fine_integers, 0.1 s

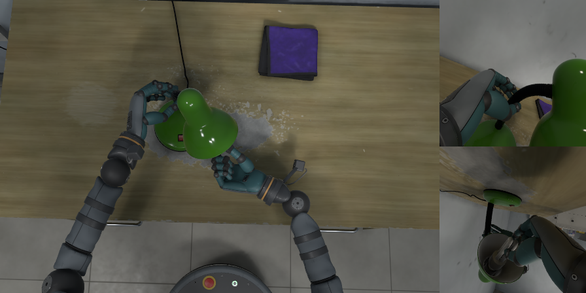R 518 24 133, 59 61 53, -2 67 -74, 8, tips 17 31 124, 15 64 125, 7 44 65, -10 41 58, -21 40 52. L 631 127 150, 49 -79 -37, -87 -44 -22, 16, tips 16 -30 124, 22 -60 125, 5 -61 125, -13 -56 121, -28 -56 109. Camera 304 15 1177, 20 0 -98, 3 -100 0
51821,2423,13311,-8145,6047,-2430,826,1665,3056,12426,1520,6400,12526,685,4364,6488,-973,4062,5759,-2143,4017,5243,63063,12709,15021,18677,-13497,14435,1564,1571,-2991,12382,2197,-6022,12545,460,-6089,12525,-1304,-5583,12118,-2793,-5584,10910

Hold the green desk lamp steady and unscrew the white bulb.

51825,2364,13231,-9550,4255,-6473,0,1665,4256,12126,1720,5300,12226,683,4463,6361,-979,4094,5693,-2112,4038,5227,63064,12682,15058,18657,-13463,14442,104,1945,-6491,10820,1990,-4077,11678,445,-5042,12045,-1146,-5101,11989,-2787,-5635,10912
